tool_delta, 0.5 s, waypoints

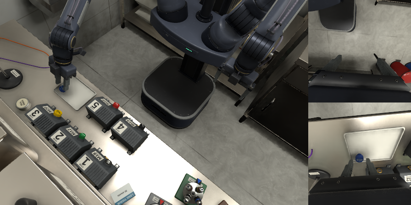R -330 792 516, -23 93 -27, 77 0 -64, 40. L 349 675 460, 0 100 0, 77 0 -64, 110. Camera 840, 7 87 49, 100 -8 0

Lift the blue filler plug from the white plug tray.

R503500519500500500500 L500500500
